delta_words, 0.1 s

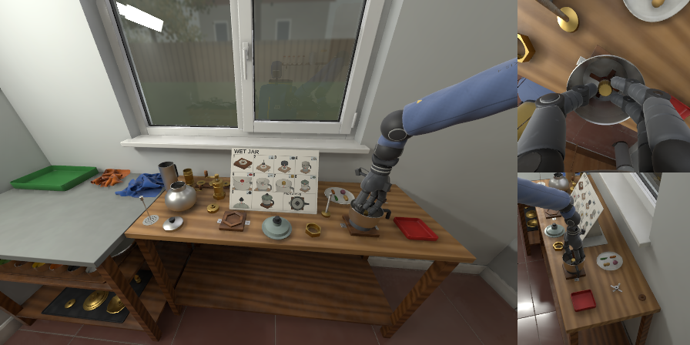R 432 480 538, 0 100 -1, 92 0 39, 22, tips 0 -23 177, 15 21 178, -15 23 178. Base. Camera 576, 0 49 87, 100 0 0

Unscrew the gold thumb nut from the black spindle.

R up 4 cw 14 open 3t500499500i500502500m500501500 B500500500
